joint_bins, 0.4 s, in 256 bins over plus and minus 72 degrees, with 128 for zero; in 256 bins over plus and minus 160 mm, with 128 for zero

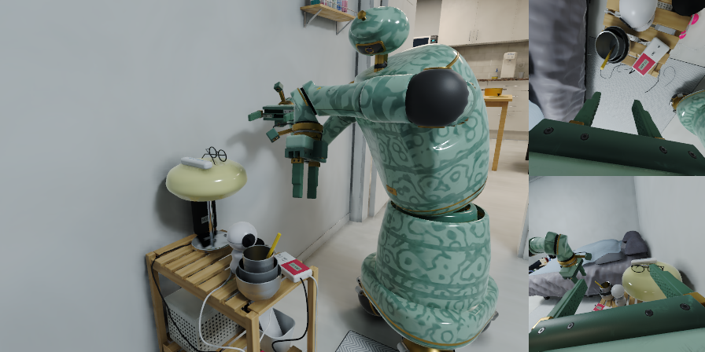R joints 54 32 -20 141 -144 63 -10, 559 -75 859, 58 81 -7, 81 -58 0, 110. L joints 126 54 -95 125 126 -128 -110, 540 270 725, 13 32 -94, -68 -65 -32, 55. Torso joints 28. Camera 734 936 965, -15 -95 -28, -99 16 -3

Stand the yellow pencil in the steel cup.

128 128 128 128 128 128 128 255 129 136 130 141 124 133 136 129 128
